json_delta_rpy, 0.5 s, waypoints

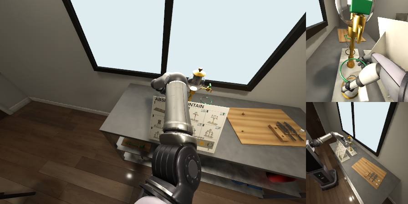R 224 -676 136, -15 -62 -77, -96 27 -3, 74, tips 12 -5 105, 18 84 106, 3 79 106, -11 79 102. Base. Head -61 46. Camera 89 -74 681, 33 -61 -72, -88 -48 0

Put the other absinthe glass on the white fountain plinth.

{"arm": {"position": {"x": 0.0, "y": 0.3, "z": 0.5}, "grip": 1.00, "thumb": {"thumb_x": -0.1, "thumb_y": -3.3, "thumb_z": -0.6}, "index": {"index_x": 0.0, "index_y": 3.0, "index_z": -1.0}, "middle": {"middle_x": -0.9, "middle_y": 9.1, "middle_z": 0.1}, "ring": {"ring_x": -0.1, "ring_y": 9.4, "ring_z": 0.1}}, "base": {"forward": -0.3, "left": 0.0, "turn_left": 0.0}}
